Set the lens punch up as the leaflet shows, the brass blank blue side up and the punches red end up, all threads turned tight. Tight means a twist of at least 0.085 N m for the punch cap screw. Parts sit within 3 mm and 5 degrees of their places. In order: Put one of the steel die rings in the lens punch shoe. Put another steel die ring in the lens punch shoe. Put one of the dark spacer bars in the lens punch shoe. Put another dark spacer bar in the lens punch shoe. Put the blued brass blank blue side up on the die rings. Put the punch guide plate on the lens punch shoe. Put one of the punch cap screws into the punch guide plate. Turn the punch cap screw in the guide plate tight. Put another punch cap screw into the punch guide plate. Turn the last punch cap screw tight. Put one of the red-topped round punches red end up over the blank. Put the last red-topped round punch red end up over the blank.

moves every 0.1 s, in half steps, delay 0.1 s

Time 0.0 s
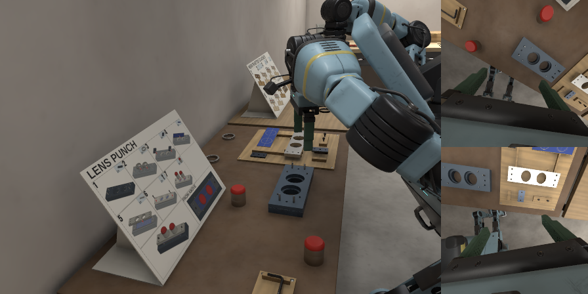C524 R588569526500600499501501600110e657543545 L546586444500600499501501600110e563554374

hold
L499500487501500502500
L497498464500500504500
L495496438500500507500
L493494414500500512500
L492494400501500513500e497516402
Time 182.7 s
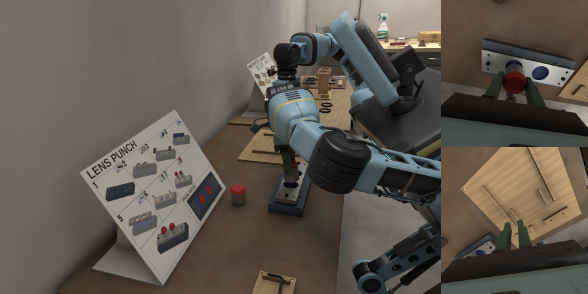C524 R555602548500600499570500572015e619551591 L543619466512599495536500593044e552576395

L499506498
L499508498
L501508497
L502508499
L502506499
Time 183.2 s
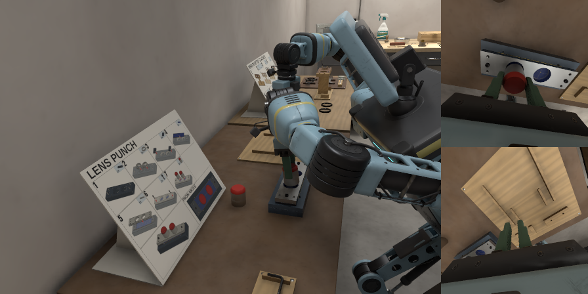C524 R555602548500600499570500572015e619551591 L543622466512599495536500593044e552578394

L500504500
L497502502
L495498503
L497498502502500503500
L500498500506500510500
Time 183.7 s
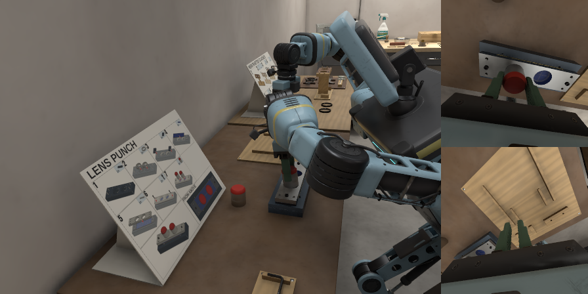C524 R555602548500600499570500572015e619551591 L542624466512599495536500593044e551579394

L503498498507500512500
L502498499503500510500
L502500499502500508500
L502500499502500508500
L502502499503500505500
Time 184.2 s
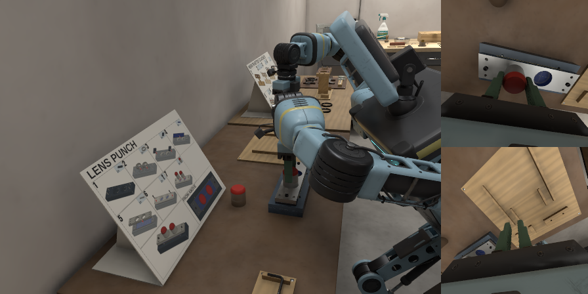C524 R555602548500600499570500572015e619551591 L543625466502600499536500593044e552579391

L503502501
L502504499
L500504500
L500504500
L502504499
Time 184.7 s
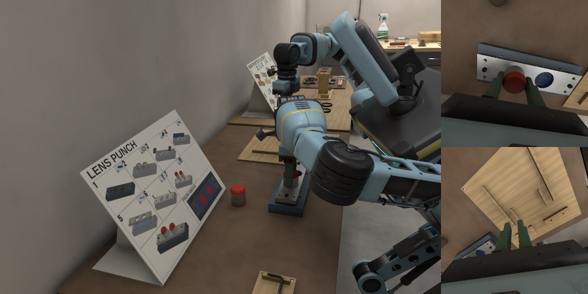C524 R555602548500600499570500572015e619551591 L543626465501600500536500593044e551580390

L502502499
hold
hold
L501502502500500500510
L501502502500500500509
hold
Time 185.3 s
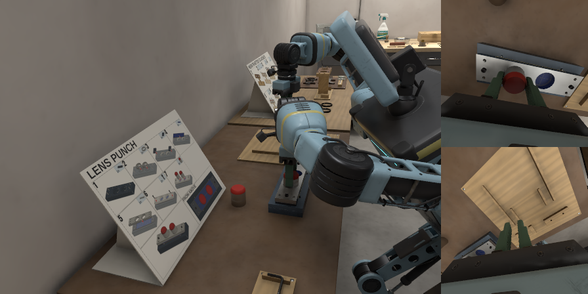C524 R555602548500600499570500572015e619551591 L543627466500600500536500593052e551580390

hold
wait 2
L499476498e506480499
L495452499
L470440497
L441446495
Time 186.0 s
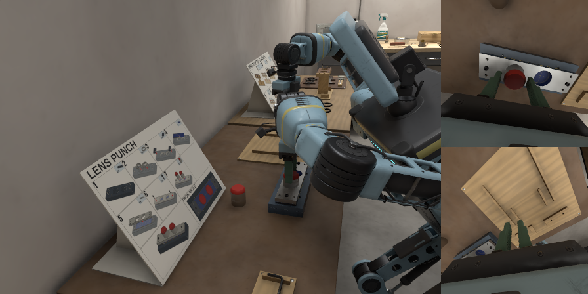C524 R555602548500600499570500572015e619552591 L543622465500600500536499593053e552577390

L414468496
L399492495498498501519
L393502492e495506535
L395506493e497504541
L406522495501500502500
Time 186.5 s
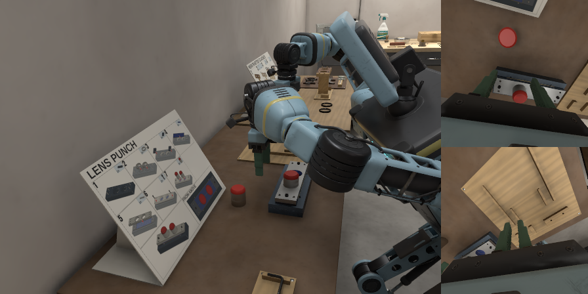C524 R555602548500600499570500572015e619552591 L520615464501600500535500594072e552576397

L422542495
L453550495
L483546499
L498528501
hold
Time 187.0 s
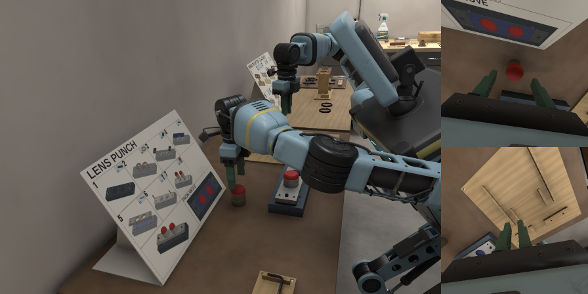C524 R555602548500600499570500572015e619551591 L503624462501600500535500594072e550582403

hold
hold
hold
L500502500
L502506499
L503508501
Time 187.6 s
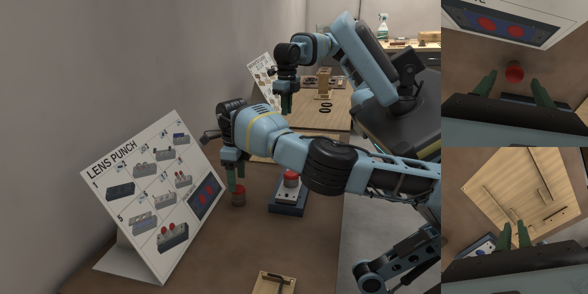C524 R555602548500600499570500572015e619551591 L503626463500600500535500594072e550583403

L503508501
L503510501
L502510499
L500510500
L500510500
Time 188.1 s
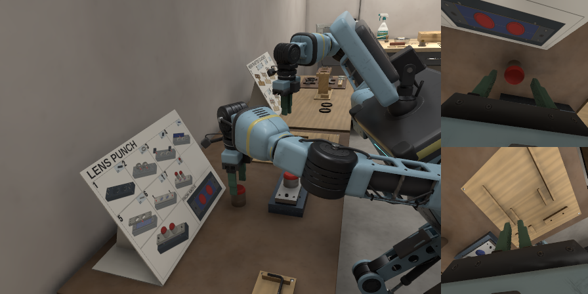C524 R555602548500600499570500572015e619551591 L504628463500600500535500594072e550584402

L500512500
L500510500
L500510500
L500510500
L500512500
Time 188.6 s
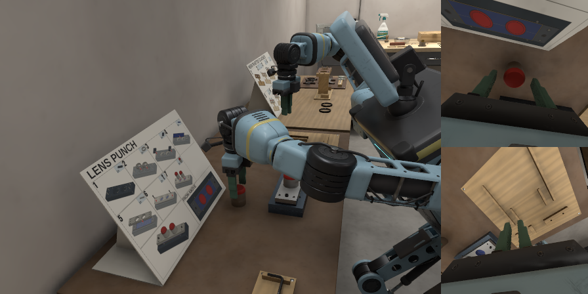C524 R555602548500600499570500572015e619551591 L504631463500600500535500594072e549586402

L500512500
L500510500
L500510500
L501510502
L500510500e498498497
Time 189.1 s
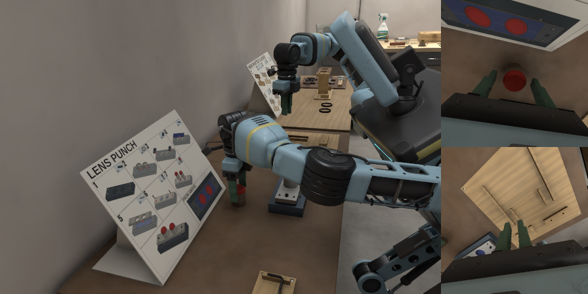C524 R555602548500600499570500572015e619551591 L504634463501600500535500594072e549587401

L500508500
hold
hold
hold
L500500500500500500460
L500500500500500500460
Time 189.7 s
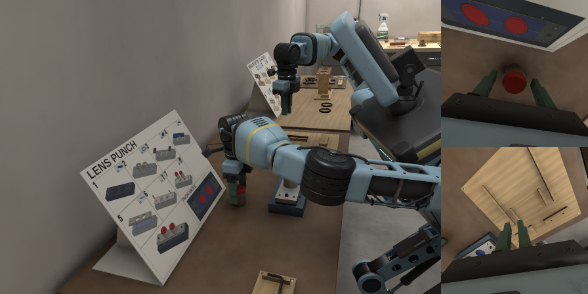C524 R555602548500600499570500572015e619551591 L504636463500600500535500594072e549587401

L500500500500500500460
L500500500500500500460
L500500500500500500460
L500500500500500500490
L500500500500500500490
L500500500500500500490
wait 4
L500476500
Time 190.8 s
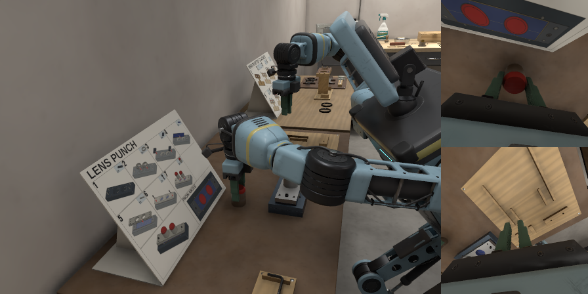C524 R555602548500600499570500572015e619551591 L504636463500600500535500594044e549587401

L500448500
L500414500
L505396501
L522396510500500500500e516446519
L545416520498500497500e518452515
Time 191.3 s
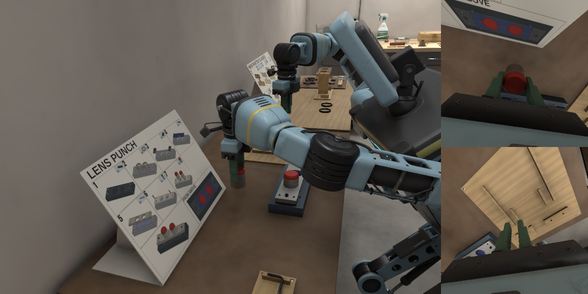C524 R555602548500600499570500572015e619551591 L505617463501600500535500594044e551580404

L572450531497500495500e511468507
L593482538498500492500e506482499
L602496542498500492500
L602496542498500492500
L603496543497500490500
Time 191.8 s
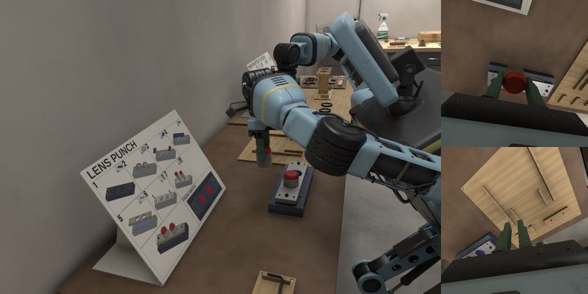C524 R555602548501600499570500572015e619551591 L527609472506600498535500594044e553573405

L600500543497500490500e506490522
L584524536498500492500
L563548528
L533556516
L510546506499500498500
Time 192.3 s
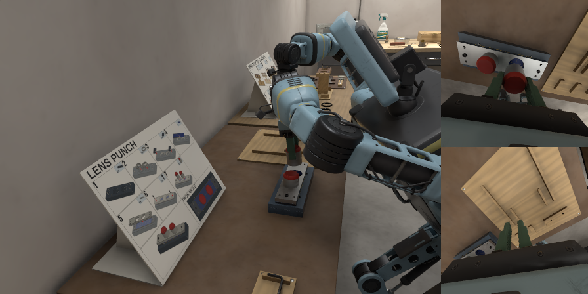C524 R555602548500600499570500572015e619551591 L549616482511599495536500593044e553573410

L500524500
hold
hold
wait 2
L500498500
L500502500
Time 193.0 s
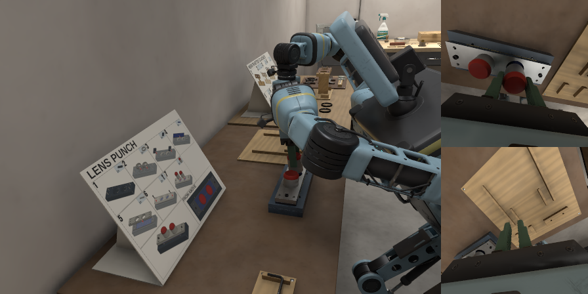C524 R555602548500600499570500572015e619551591 L549621482512599495535501594044e552577410

L500504500
L500506500501500502500
L500504500
L499504498
L498502501
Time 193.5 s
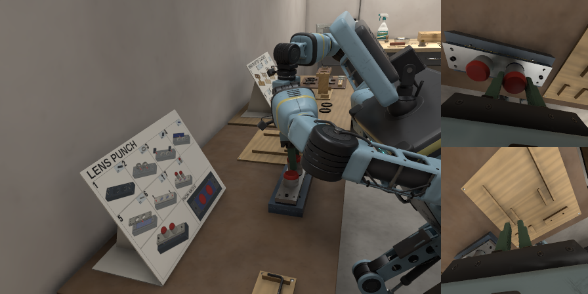C524 R555602548500600499570500572015e619551591 L549623482511599495535500594044e552578409

L497500502
L497498502500500504500
L500498500503500510500
L502500499504500511500
L502500499503500510500
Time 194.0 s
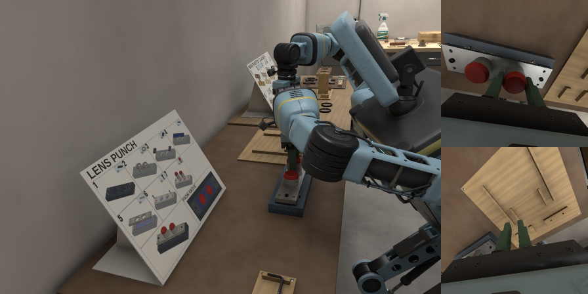C524 R555602548500600499570500572015e619551591 L549624482507600497535501594044e552578409

L500500500502500508500
L502500499502500508500e503490489
L502500499504500507500e503488493
L500502500
L500504500
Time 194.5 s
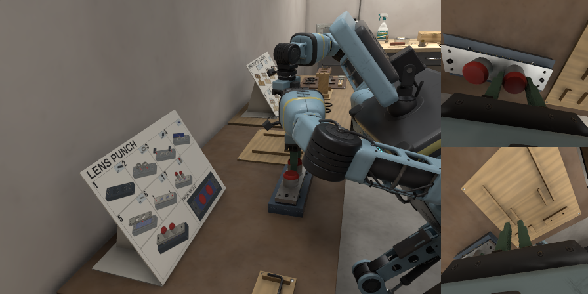C524 R555602548500600499570500572015e619552591 L549626482500600500536500593044e552576406

L500504500
L500504500
L500504500
L500502500
hold
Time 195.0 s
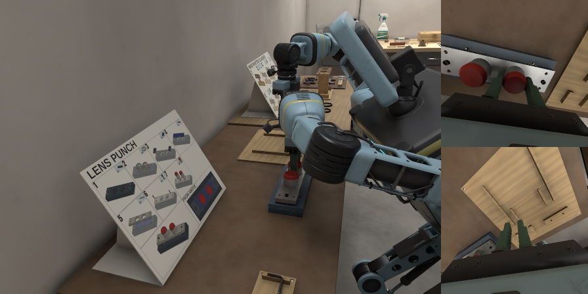C524 R555602548500600499570500572015e619552591 L549628482500600500536500593044e552577406

hold
L500502500498498501510
L500502500498498501509
L500502500500500500500
hold
hold
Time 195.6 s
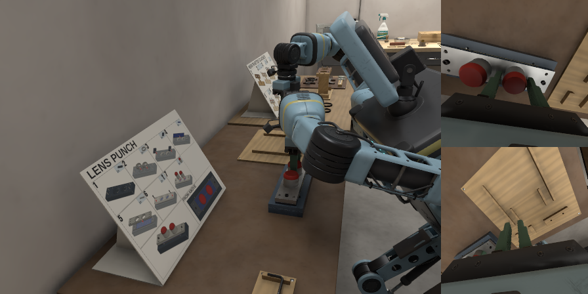C524 R555602548500600499570500572015e619552591 L549628482500600499535501594053e552578406

hold
L502476499
L499450498
L489428493
L476416487500500500537
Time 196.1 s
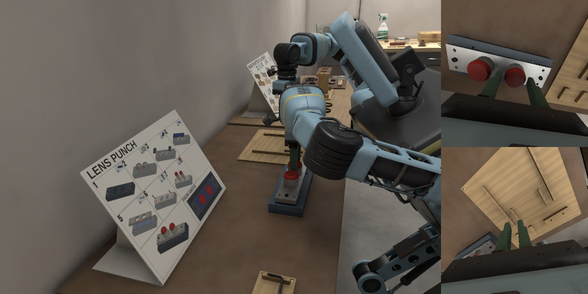C524 R555602548500600499570500572015e619552591 L549621482500600500535500594053e552575406

L460416475e514462489
L449430470e512470486
L456464473502500499500e503490486
L468494482
L485506490
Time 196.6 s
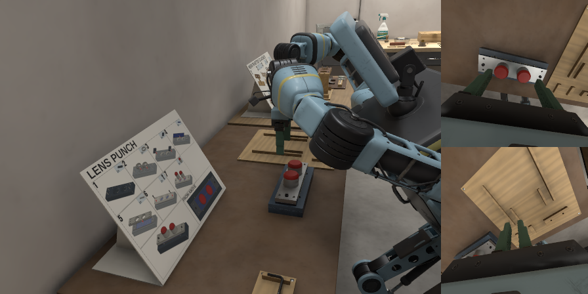C524 R555602548500600499570500572015e619552591 L538604475500600501535499594090e555568403

L496502498
hold
hold
hold
hold
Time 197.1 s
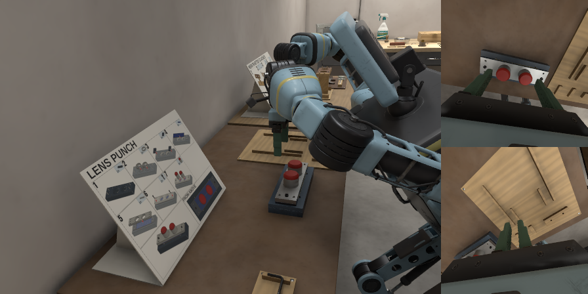C524 R555602548500600499570500572015e619552591 L537604475500600501535499594090e555569402

hold
hold
hold
hold
hold
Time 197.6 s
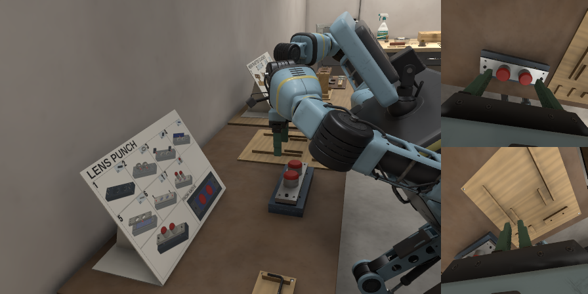C524 R555602548500600499570500572015e619552591 L537604475500600500535500594090e555569402

done
